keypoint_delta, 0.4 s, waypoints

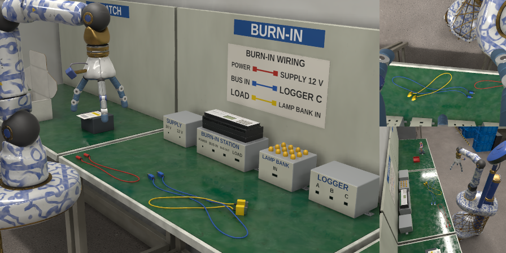R -245 399 1413, 0 100 1, -26 -1 96, 142, tips 0 -82 147, 71 41 147, -71 41 147. Base. Camera 1572, 0 30 95, 100 0 0

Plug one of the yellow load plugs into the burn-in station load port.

R516522491451520561581472517t500515500i486492500m514492500 B500500500
